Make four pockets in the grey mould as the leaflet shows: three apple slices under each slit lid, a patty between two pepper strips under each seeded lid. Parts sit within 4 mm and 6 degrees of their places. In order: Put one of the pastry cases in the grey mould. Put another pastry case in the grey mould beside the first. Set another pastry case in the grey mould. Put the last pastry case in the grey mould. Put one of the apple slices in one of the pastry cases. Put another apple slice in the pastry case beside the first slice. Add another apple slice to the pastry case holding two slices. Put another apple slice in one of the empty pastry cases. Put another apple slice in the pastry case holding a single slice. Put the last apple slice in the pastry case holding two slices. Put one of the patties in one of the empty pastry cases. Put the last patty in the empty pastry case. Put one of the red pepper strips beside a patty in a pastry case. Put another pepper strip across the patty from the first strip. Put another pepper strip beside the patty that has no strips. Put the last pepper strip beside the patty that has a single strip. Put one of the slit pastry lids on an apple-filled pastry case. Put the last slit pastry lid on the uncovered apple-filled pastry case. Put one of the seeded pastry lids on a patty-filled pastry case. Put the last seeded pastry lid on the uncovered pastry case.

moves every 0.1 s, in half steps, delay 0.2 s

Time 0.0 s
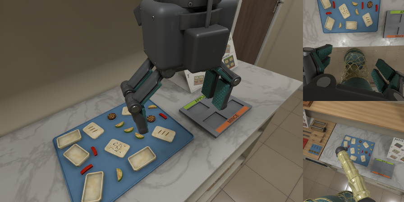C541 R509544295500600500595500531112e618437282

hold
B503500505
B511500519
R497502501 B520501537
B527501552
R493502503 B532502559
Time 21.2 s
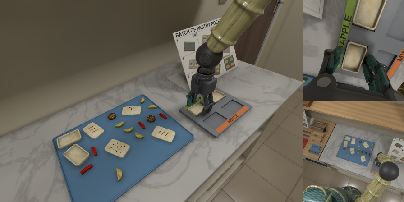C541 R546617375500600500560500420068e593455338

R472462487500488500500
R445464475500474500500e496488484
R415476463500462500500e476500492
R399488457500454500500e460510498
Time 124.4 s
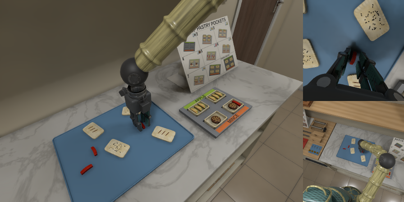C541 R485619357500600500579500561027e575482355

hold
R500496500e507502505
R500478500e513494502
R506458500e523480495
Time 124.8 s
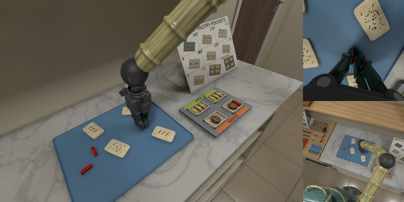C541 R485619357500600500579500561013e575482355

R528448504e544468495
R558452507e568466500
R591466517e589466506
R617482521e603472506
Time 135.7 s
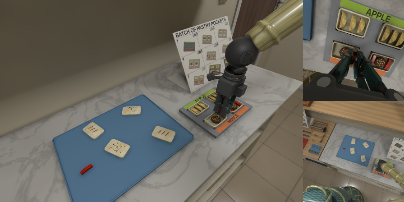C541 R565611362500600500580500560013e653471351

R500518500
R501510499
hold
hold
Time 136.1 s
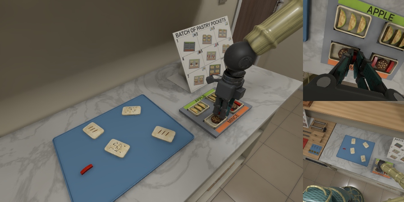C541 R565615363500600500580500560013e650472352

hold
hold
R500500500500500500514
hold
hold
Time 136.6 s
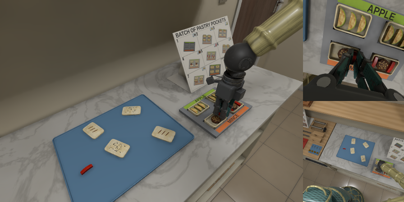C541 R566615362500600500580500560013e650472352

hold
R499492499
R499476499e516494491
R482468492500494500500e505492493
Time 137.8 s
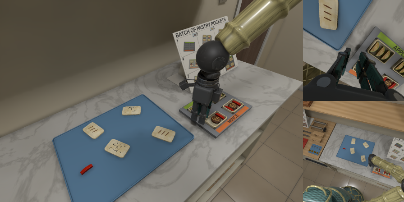C541 R538608351501600500554499584027e627470355

R382500453500454503500e399524508
R383500455500454503500e401526504
R383500455500454500500e401530501
R385500454500456500500e402532497
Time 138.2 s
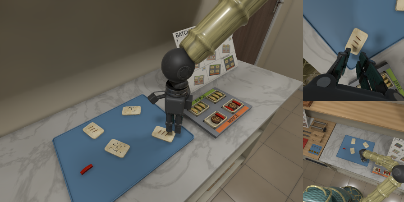C541 R513608342501600500523500597027e604473357

R382500453500456503500e405534494
R383500455500456503500e407536490
R385500453500454503500e407540487
R383500455501454501500e407542484
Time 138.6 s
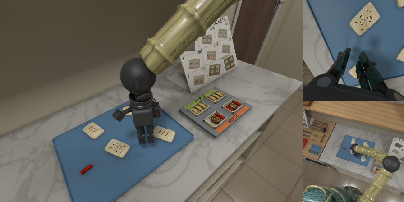C541 R488608332501600500489500599027e582480356

R383498455501456501500e408544479
R386502455499456501500e411546476
R390506457500454503500e413550473
R405510464501462501500e426546475
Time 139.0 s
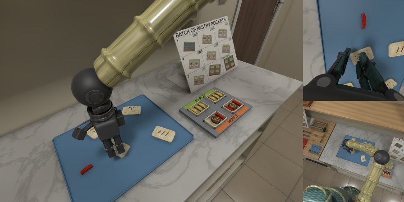C541 R462608322501600500456500590027e561489352

R430518474501474501500
R460516485500486503500
R485508495500494503500
hold
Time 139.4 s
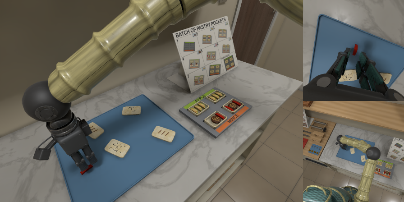C541 R442610313501600500434501575027e545499347

hold
hold
R501518499
R504534496
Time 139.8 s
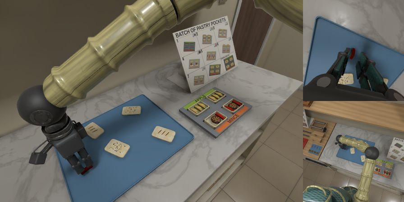C541 R441611313500600500431500573027e543501346

R504536496
R501526499
R500514500
R500508500e498512504
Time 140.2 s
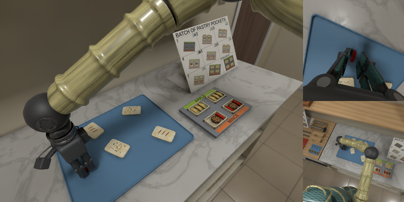C541 R441617312500600500432500573027e542502346

hold
hold
hold
hold
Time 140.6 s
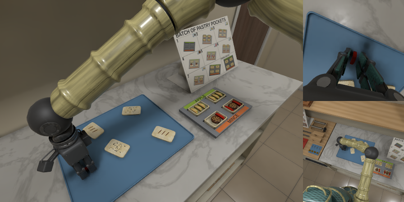C541 R441619312500600500432500573027e541505347

R500500500500498500484
hold
hold
hold
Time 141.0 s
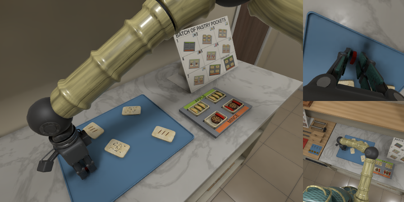C541 R441619312500600500431500573027e542504347

R500496500
R500478500
R504458502500502500500
R527448508500514500500
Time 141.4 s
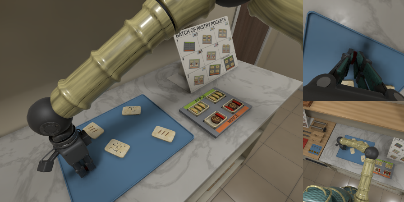C541 R441619312500600500431500572013e542504347

R556452520500526500500e554452515
R586466532500538500500e573448523
R607482540500546500500e588446528
R617492542499550499500e594448526
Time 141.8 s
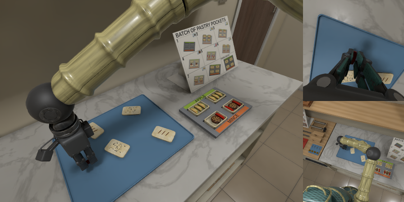C541 R447609314500600500439500579013e549496348

R620498542499550499500e594452520
R620500542499550499500e594454517
R618500544499550499500e594458514
R618500544499550499500e594460509
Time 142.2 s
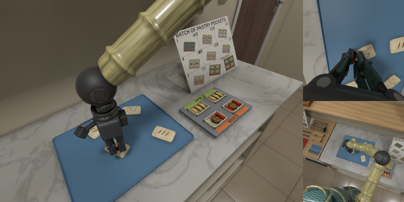C541 R471607323499600500470499595013e568484353

R621502544500550497500e596464505
R618500544500550497500e596466502
R618500544499550499500e598468498
R618500544499550499500e598470495
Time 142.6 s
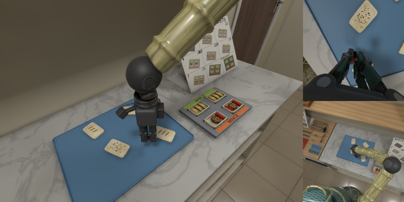C541 R497607333499600500507500600013e590475355

R620500545500550497500e599474493
R618500544500550497500e601478489
R617502542500550497500e600480485
R614506542500552497500e596484483
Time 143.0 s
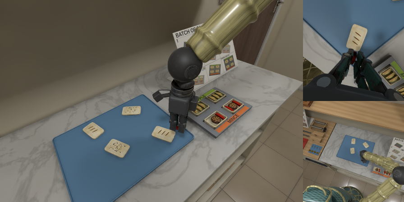C541 R522607342499600500543500590013e612469355

R607508540500548497500e584488483
R582516531500536497500e557494489
R556520520501524499500e531500496
R526514511e510500499
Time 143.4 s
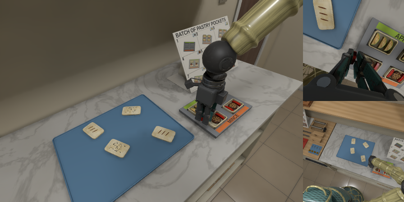C541 R546608351499600500573501568013e633466351

Re499498499
R500500500
R500500500
R500502500
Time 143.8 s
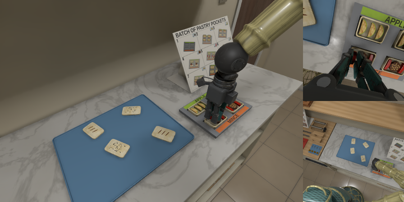C541 R554611354499600500580500560013e638466351

R500512500
R500520500
R500520500
R500514500
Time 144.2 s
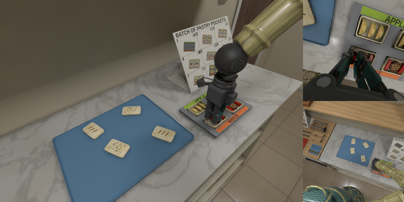C541 R554612354500600501580500560013e637466351

hold
hold
hold
R499500499500500500540
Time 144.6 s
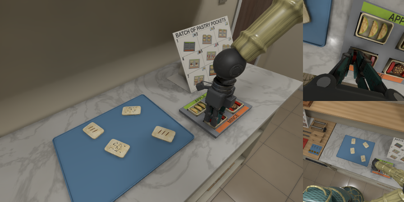C541 R554615354500600501580500560013e635467352

R499500499500500500540
R500500500500500500540
R500500500500500500540
R500500500500500500519
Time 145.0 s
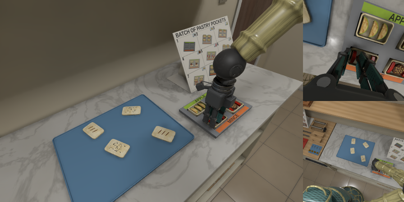C541 R554615354500600501580500560038e634467352

hold
R499490499
R499476499
R483470496500496500500
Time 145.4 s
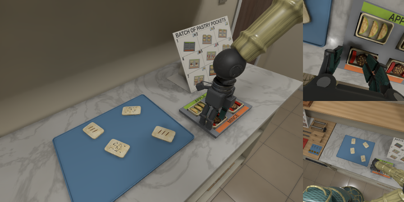C541 R554615354500600500580500560068e634467352

R455474489500488500500e477500502
R423486484499480499500e446506512
R399494481499474499500e418512517
R391498478500470500500e407514517
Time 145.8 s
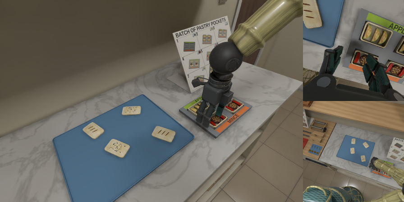C541 R548609353500600500576500565068e634466351

R388498478501468501500e409518515
R392500479501466501500
R395506479499468501500
R409510483499472501500e426528511
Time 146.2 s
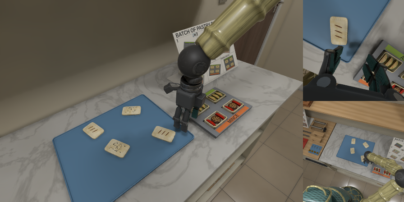C541 R524609348501600501560499580068e615469354

R434516487500480503500e444526510
R462514491500490503500e466518507
R486508497
R497500500
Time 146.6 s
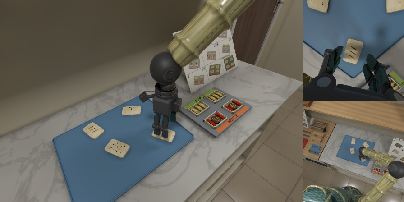C541 R507612345500600500544500590068e598474356

hold
hold
R500520500
R501536501
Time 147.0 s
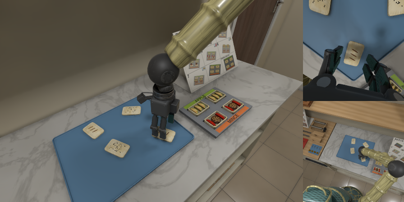C541 R506612345500600500544500590068e596475357

R501538501
R500526500e487514506
R501516499e493510504
R501508499e496504501
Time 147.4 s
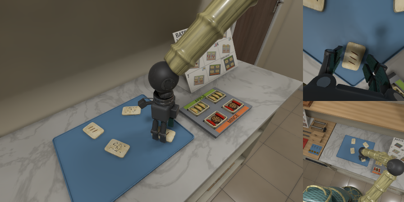C541 R506619345500600500544500590068e593477358

Re497502500
R499500499
hold
hold
R500500500500500500484
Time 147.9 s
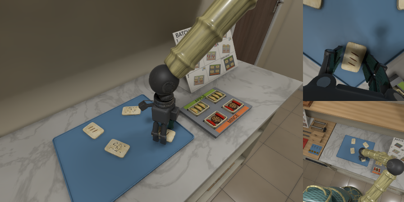C541 R506620345500600500544500590068e592479358

hold
hold
hold
R500500500500500500497
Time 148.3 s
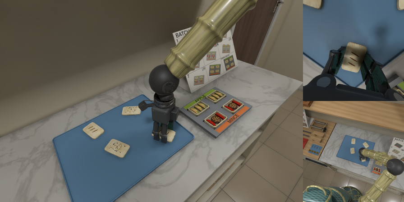C541 R507620345500600500544500590054e592479358

hold
R499500499500500500496
R499500499500500500490
R500500500500500500510
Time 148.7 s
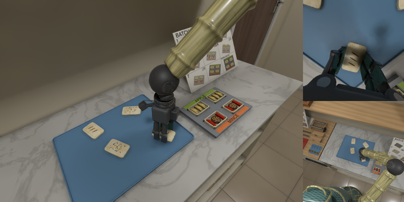C541 R507620345500600500544500590051e592479358

hold
R500502500500500500505
hold
hold
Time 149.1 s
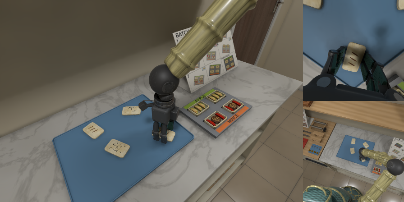C541 R507620345500600500544500590060e592479358

hold
hold
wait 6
R500478500
R504456502500498500500e527482494
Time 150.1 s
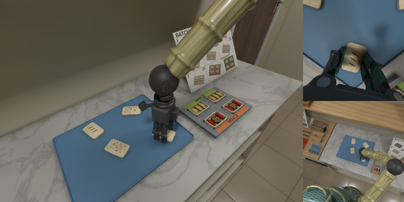C541 R506620345500600500544500590051e592479358

R519448512501490499500e551484500
R540454529501480499500
R563466548500468500500
R579478560500462500500e612516522
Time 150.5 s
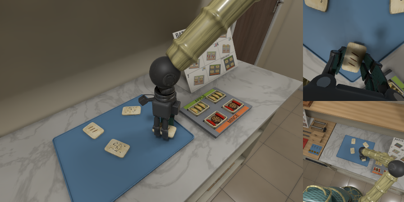C541 R508613346500600500541500591051e598476358

R589492565500460500500e616528524
R587498566500458500500e611532518
R587500566501458499500e608534512
R587500566501458499500e606536506
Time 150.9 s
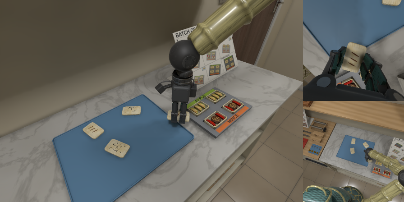C541 R524608358499600500516500599051e621479362

R589500565501458499500e606536501
R587500566501458499500e602538496
R589500568501458499500e599540493
R587500566501460499500e595540489
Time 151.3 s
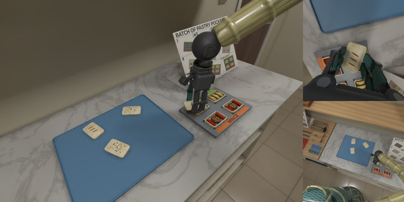C541 R543608372499600500484500599051e645487363

R585504563501460499500e586542487
R579508560503460497500e574542487
R561514547503470497500
R540518532501482499500
